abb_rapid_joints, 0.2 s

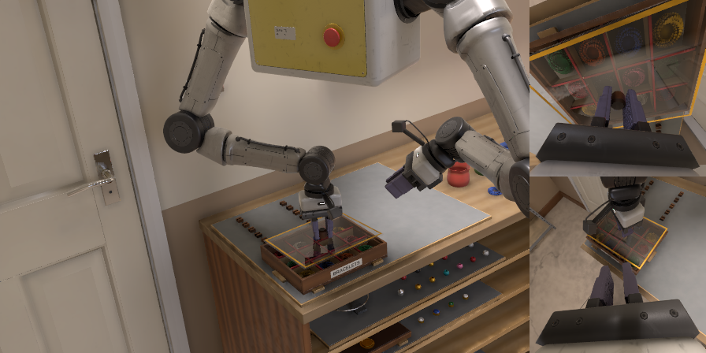R joints -30 39 -35 133 57 -69 104, 71 -93 224, -32 70 -64, 91 41 0, 18. L joints -21 28 -67 115 -7 -81 -66, 24 79 85, -3 -2 -100, -69 73 0, 21. Torso joints 602. Base. Camera -1022 -697 864, 67 60 -43, 63 -77 -11
T_ROB_R: MoveAbsJ [-29.7,39.0,-35.2,133.4,57.3,-68.8,104.0], vmax, fine, tool0;
T_ROB_R: g_MoveTo 18.0;
T_ROB_L: MoveAbsJ [-21.1,27.8,-66.6,115.1,-7.0,-81.1,-66.4], vmax, fine, tool0;
T_ROB_L: g_MoveTo 20.9;
Set_torso [602.4];
Set_base [0.0,0.0,0.0];

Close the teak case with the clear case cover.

T_ROB_L: MoveAbsJ [-21.1,27.7,-67.5,114.8,-7.5,-81.2,-67.1], vmax, fine, tool0;
T_ROB_L: g_MoveTo 0.0;
Set_base [-0.1,0.1,0.0];
